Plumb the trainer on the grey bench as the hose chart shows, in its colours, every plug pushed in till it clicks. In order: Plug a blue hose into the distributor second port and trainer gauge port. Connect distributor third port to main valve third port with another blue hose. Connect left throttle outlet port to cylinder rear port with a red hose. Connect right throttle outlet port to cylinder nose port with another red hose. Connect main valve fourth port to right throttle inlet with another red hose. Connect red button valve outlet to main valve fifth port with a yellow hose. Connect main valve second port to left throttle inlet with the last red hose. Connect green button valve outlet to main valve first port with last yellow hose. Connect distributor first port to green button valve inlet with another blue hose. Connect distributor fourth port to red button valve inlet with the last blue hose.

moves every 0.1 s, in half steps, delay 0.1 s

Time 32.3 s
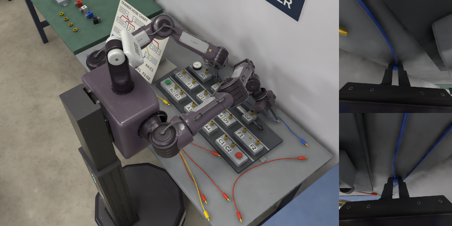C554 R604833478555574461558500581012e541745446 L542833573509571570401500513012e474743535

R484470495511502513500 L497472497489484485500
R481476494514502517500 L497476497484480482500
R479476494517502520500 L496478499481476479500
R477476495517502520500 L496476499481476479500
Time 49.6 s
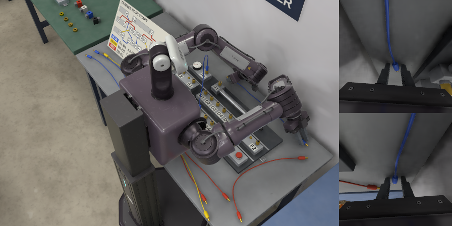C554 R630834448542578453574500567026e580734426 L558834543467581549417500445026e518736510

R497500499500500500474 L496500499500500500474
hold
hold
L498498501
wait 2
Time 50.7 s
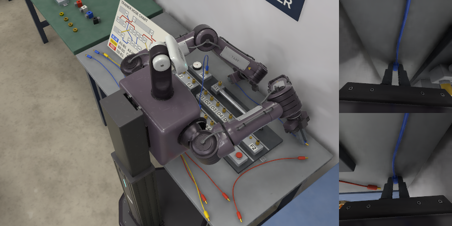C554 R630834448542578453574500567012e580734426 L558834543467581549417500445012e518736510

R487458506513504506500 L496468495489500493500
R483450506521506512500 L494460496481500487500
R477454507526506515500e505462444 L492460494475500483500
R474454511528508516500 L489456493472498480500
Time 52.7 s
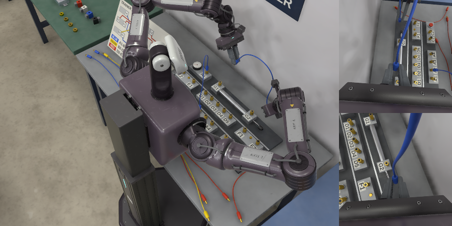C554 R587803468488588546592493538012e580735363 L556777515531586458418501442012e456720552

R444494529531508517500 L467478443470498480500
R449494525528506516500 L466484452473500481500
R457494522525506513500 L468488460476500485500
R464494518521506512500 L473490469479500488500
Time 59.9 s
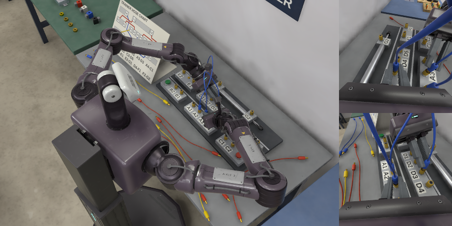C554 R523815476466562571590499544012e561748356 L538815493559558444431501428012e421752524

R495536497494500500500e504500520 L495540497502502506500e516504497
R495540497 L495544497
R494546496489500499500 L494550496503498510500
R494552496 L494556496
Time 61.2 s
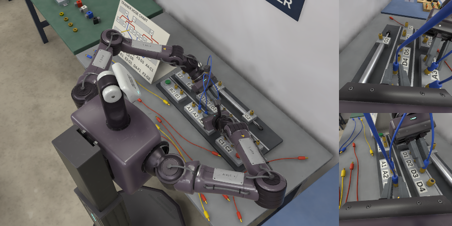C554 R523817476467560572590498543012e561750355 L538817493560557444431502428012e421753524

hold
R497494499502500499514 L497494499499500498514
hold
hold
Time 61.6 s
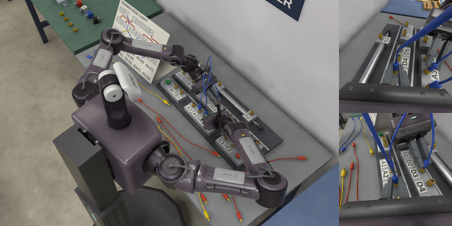C554 R523817476467561572590498543012e560749355 L538817493560558444431502428012e421753524

hold
hold
hold
R502500493 L488498508501500502500
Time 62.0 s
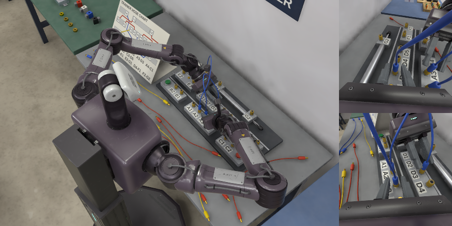C554 R523816476467560573590498543026e560749355 L538816493560557444431503428026e421752524

R506492481497500499500 L469486521503500503500
R506486473493498492500 L454478526509500508500
R503488472486494483500 L450480522516498516500
R506490473478490478500 L449486519520498523500e492446494
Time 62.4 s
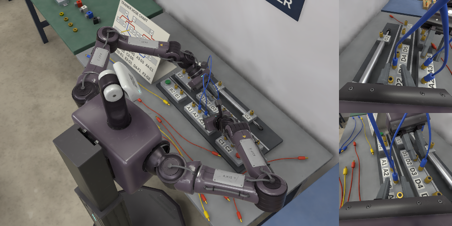C554 R524815472468563571590497544026e559749351 L533814497559560446431503428026e416749525

R508492472476490476500 L449490519521498527500e501440489
R505496471475490475500e500456534 L445492518522498529500e503446489
R505498469475488475500 L442494515522498529500
R503496470475488475500 L439496513521500527500
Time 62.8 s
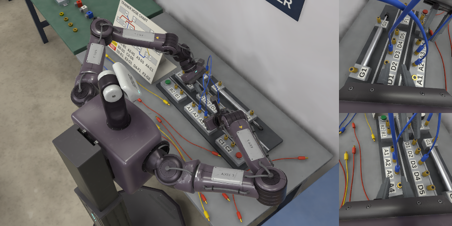C554 R526813466476579557585489551026e559741355 L521811501546578458432501427026e413737523

R502498468477490474500 L437498512523500526500
R502502466477490474500 L437500512524498528500
R502504466475490475500 L434502511524498528500
R500506468475490475500 L434504511521498527500
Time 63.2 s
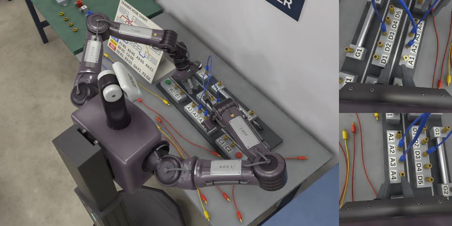C554 R526813460486590542579484559026e559733363 L510811504532590471432500426026e413729521

R498508469475488475500e486456559 L432506511521498527500e513464483
R498510469475488475500 L432508510522500529500
R500510468477490474500 L431508508524500528500
R500512468477490476500 L432508505523498526500
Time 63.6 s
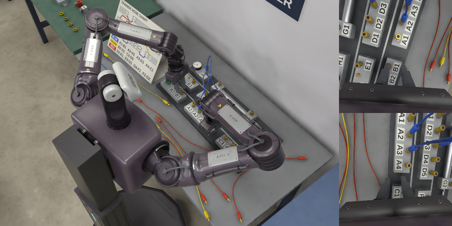C554 R527815452504598521569482570026e556724375 L493812507510599489434499425026e414721517

R501512470476490476500 L432508505523498526500
R503510470475490475500e467466572 L432510505521498527500
R503506470477490474500e453456570 L433508507521498527500
R502504468477490474500e446454568 L432508505521498527500e536474476
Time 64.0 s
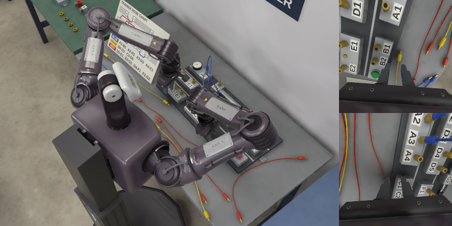C554 R528818446521598505560483578026e551717389 L479814508490599507435499424026e417717514

R504502467477490474500e440458568 L434506503524498528500e544466467
R506502467475488475500e434464568 L435504502524498528500e548466461
R504502467476490476500e427470568 L437506501521498527500e552472460
R505502469477490476500e425478566 L438508503521498527500e555480461
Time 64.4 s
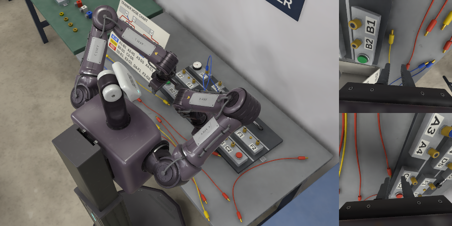C554 R529819439540591490550487586026e537708404 L464816510470593523436499423026e425710508

R505504471477490474500e421488568 L438508503523498526500e561488461
R503506472477490476500e425502566 L442508502521498527500e564494458
R502508474478490478500e439516560 L450510502520500523500e565500456
R501512479482492483500e458524552 L458516499516500518500e557510469
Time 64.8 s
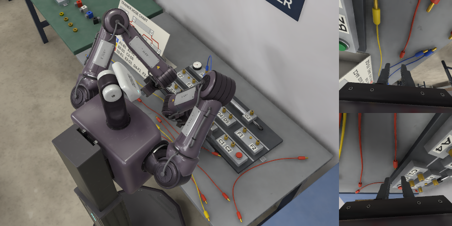C554 R530820433558579479541494591026e520705418 L451818511452580537438499422026e437707499

R501516485490496489500 L464524499511498513500e542522488
R501514491494498494500 L475522500504498507500
R501506496 L489512499
hold
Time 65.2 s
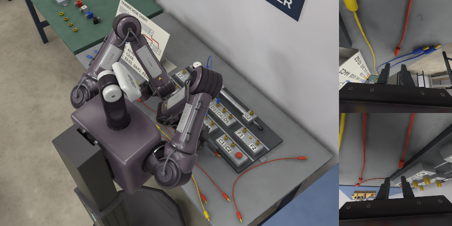C554 R530822430566571474538499593026e514710427 L444822511444571543438500421026e446710495

hold
hold
R499500498
hold
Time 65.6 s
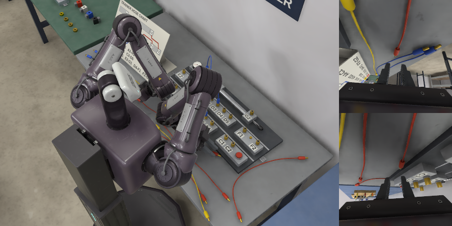C554 R530823430566570474537500593026e513710427 L443823511444571543439500421026e446710495

R501502497
L501500496
hold
hold
hold
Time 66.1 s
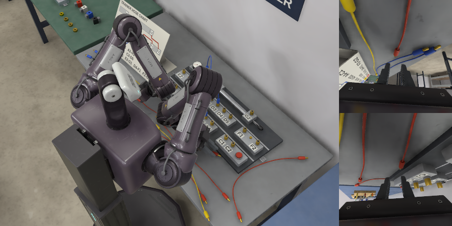C554 R531823430566570474537500593026e514710427 L443823511444571543439499421026e446710495

R501514504 L497514499503500501500
R505530509501502502500 L497532499
R504534507 L499536498
R501526502 L499532498
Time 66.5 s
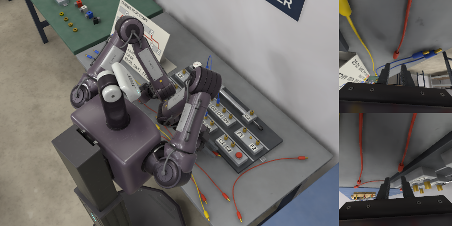C554 R531826431566571473538500593026e514713429 L443827511444570544439500421026e449713496

R495514491 L499526498e513530513
R490504482 L499520496e509526514
R487500481 L499510496
R490500482 L499502498
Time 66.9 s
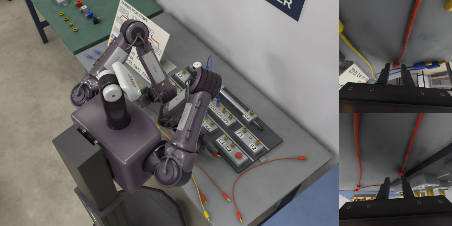C554 R531830430565571473538500592026e514716431 L443833511444570544439500421026e452719498

R494494487
R499490496
R504492507
R509496514
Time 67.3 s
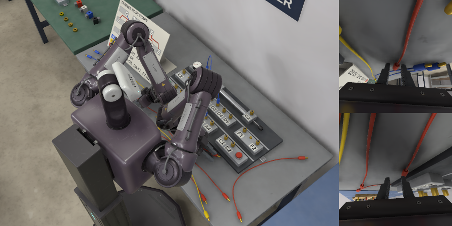C554 R529829428565571473538500592026e514715431 L443833511444570544439500421026e452719499

R506504511
R501508502
R495506491
R491502484
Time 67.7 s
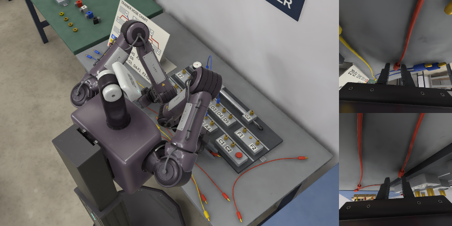C554 R531830430565571473538500592026e514715431 L443833511444570544439500421026e452719499

R489500480
R492498482
R494494489
R497490499
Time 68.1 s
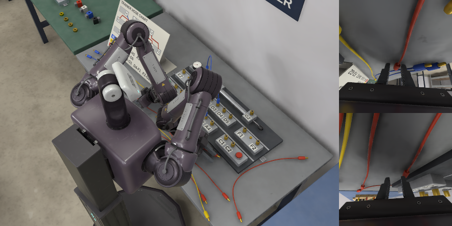C554 R529830426565571473538500592026e514716431 L443833511444570544439500421026e452719499

R506492513
R513498521
R509504516
R501508502e494504506
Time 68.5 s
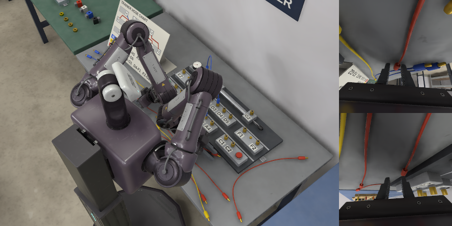C554 R530829429565571473538500592026e515715430 L443833511444570544439500421026e452719499

R494506487
R489500478
R486500475
R488498475
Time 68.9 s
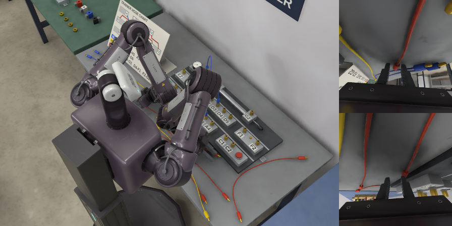C554 R529830428565571473538500592026e514715431 L443833511444570544439500421026e452719499

R493494483
R497490499
R508492518
R519498532
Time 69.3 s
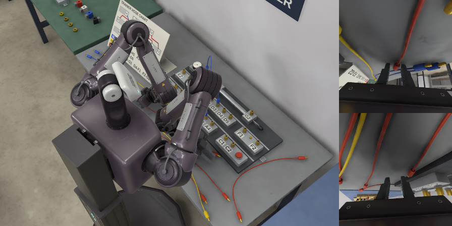C554 R528829425565571473538500593026e514715431 L443833511444570544439500421026e452719499

R516506524
R505514509
R500518500
R497522497
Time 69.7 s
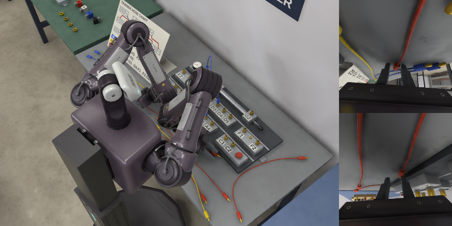C554 R531830430565571473538500592026e514716431 L443833511444570544439500421026e452719499

R497522497501498502474 L499500498500500500474
hold
hold
R499522496
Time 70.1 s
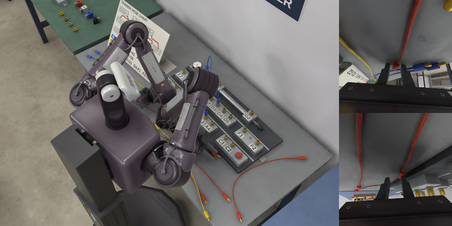C554 R530830430568569474538498593026e513717433 L443833511444571544439500421026e452720499

hold
hold
hold
hold
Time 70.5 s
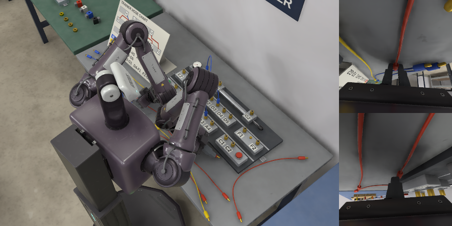C554 R530831430568569474538498593000e513717433 L443833511444571544439500421012e452720499

hold
hold
hold
hold
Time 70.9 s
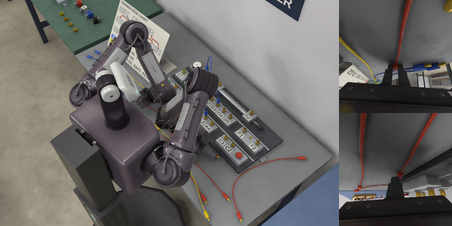C554 R530831429567569473538499593000e513717433 L443833511444571544439500421012e452720499

L504498501
L506498500
hold
hold
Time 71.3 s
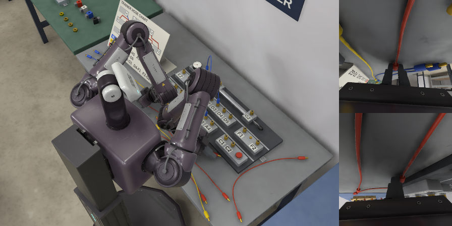C554 R531834430566571473538500593000e514719433 L444833511444570543439500421012e452720499

hold
hold
hold
hold
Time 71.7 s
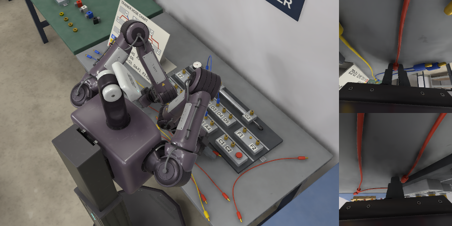C554 R530833430566571474538500593000e514718433 L443833511444571544439500421012e452719499

hold
hold
hold
hold
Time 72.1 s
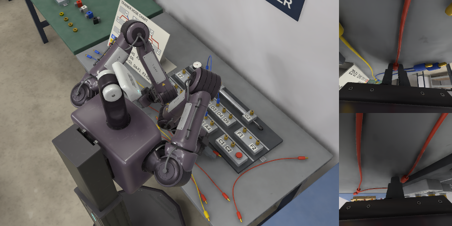C554 R530833430565571474538500593000e514718433 L444833511444570544439500421012e452719499

L497500499
L495500497
hold
hold
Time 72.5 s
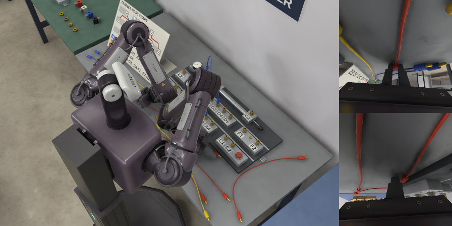C554 R530833430565571474538500593000e514718433 L443833511444570544439500421012e452719499

hold
R499500498500500500526
hold
hold
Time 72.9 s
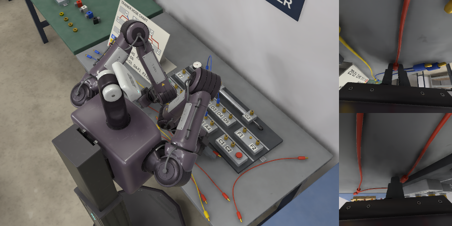C554 R530833430565571474538500593000e514718433 L443833511444570544439500421012e452719499

R499498498
hold
hold
hold
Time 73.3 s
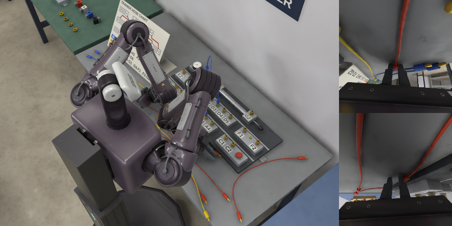C554 R530833429565571473538500593022e514718433 L443833511444570544439500421012e452719499

hold
R504490501
R503472501
R502456499
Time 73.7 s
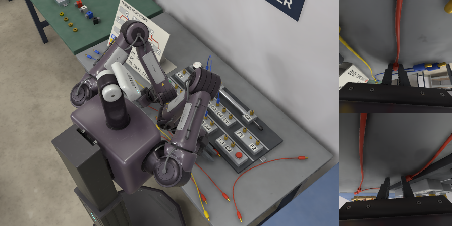C554 R530832429565571473538500593026e514718433 L443833511444570544439500421012e452719499

R499452498e498460469
R499462496e496468476
R499480496
hold
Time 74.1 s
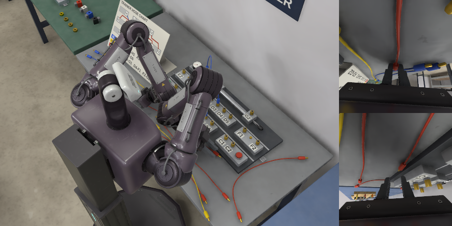C554 R530824430565571474537500593026e514710427 L443833511444570544439500421012e452719499

hold
hold
hold
hold
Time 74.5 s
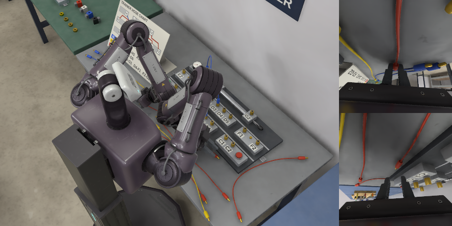C554 R530823430565571474538500593026e514709426 L443833511444570544439500421012e452719499

hold
hold
hold
hold
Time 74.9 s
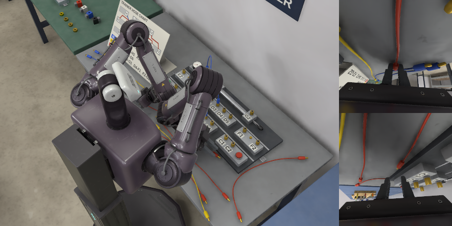C554 R530823430565571474538500593026e514710427 L443833511444570544439500421012e452719499

hold
hold
hold
hold
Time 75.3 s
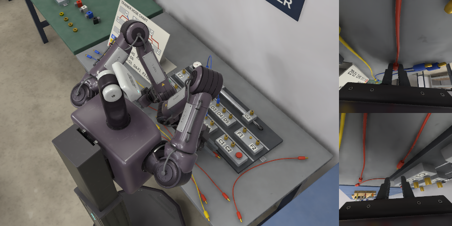C554 R530823430565571474538500593026e514710427 L443833511444570544439500421012e452719499

hold
hold
R503506501501512504500
R503512503505524509500
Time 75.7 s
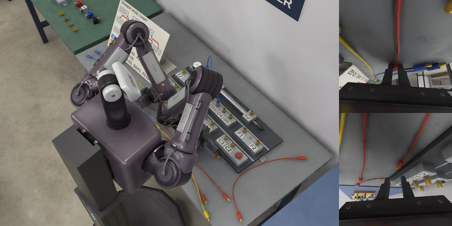C554 R530823430565571474538500593026e514710427 L443833511444570544439500421012e452719499

R503514501506526511500
R502516499505526509500
R499516498504522507500
R497516499504516505500
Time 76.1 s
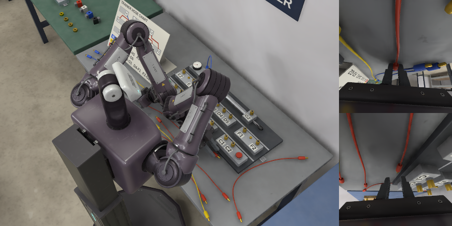C554 R531826430555576465554500584026e520711425 L443833511444570544439500421012e452719499

R497518499
R497518497
R493512492
R487504487
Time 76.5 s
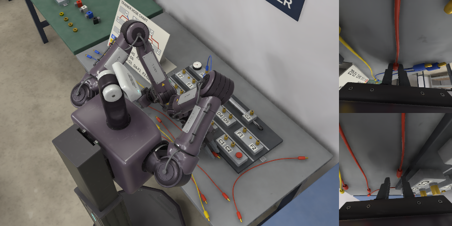C554 R531830430550578462560500580026e523714425 L443833511444570544439500421012e452719499

R487500485
R487500485
R491496490
R497490497
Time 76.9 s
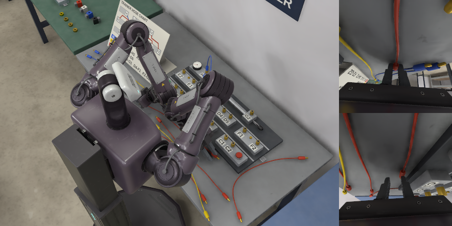C554 R528830428550578462560500580026e523715426 L443833511444570544439500421012e452719499

R508492506
R514496512
R509504510
R501508502e496504506
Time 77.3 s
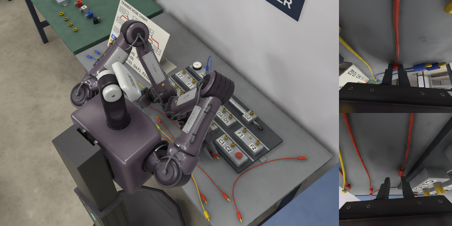C554 R530829429550578462560500580026e523714425 L443833511444570544439500421012e452719499

R493506492e496502506
R487502485e499500503
R484502482
R484500482
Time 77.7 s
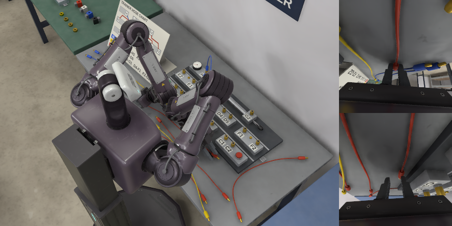C554 R529830429550578462560500580026e522714426 L443833511444570544439500421012e452719499

R490494489
R499490496
R512492511
R522498522
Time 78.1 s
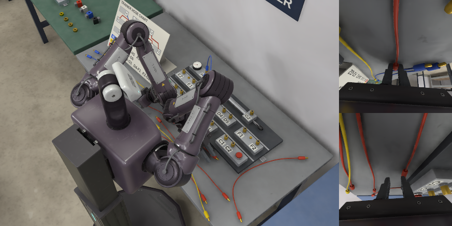C554 R527829426551578462560500580026e523714425 L443833511444570544439500421012e452719499

R516504518
R503508503
R491506490
R484502482
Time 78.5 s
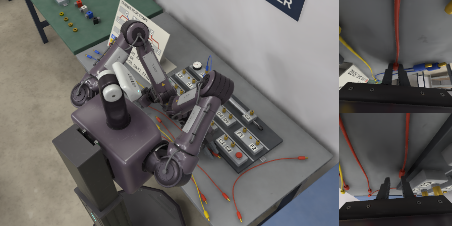C554 R530830430550578462560500580026e523715426 L443833511444570544439500421012e452719499

R480500477
R482498478
R489494487
R497490499
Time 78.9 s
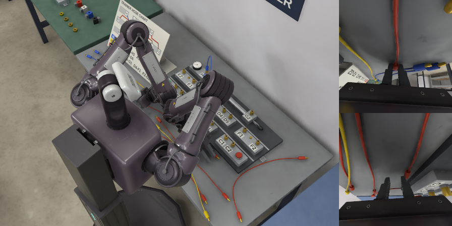C554 R526830426551578462560500580026e523715426 L443833511444570544439500421012e452719499

R513492515
R525498525e497496499
R521506519
R508514506
